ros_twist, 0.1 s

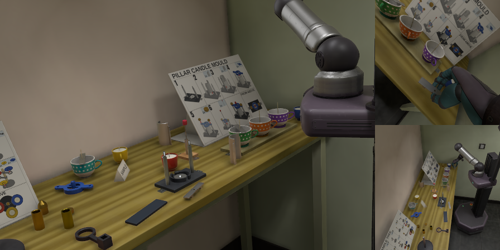R 175 -477 54, -1 -1 -100, 99 -17 0, 14, tips 15 31 124, 24 61 125, 6 59 125, -10 43 56, -22 42 51. Base. Camera -2 1327 590, 36 -89 -29, -93 -35 -10

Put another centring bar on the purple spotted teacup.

twist: {linear: {x: 0.069, y: 0.023, z: 0.145}, angular: {x: 0.03, y: -0.01, z: 0.66}}
gripper: {position: 0.001}
thumb: {thumb_x: 0.000, thumb_y: 0.000, thumb_z: 0.000}
index: {index_x: 0.000, index_y: 0.000, index_z: 0.000}
middle: {middle_x: 0.000, middle_y: 0.000, middle_z: 0.000}
ring: {ring_x: 0.000, ring_y: 0.000, ring_z: 0.000}
little: {little_x: 0.000, little_y: 0.000, little_z: 0.000}
cmd_vel: {linear: {x: 0.000, y: 0.000}, angular: {z: 0.00}}
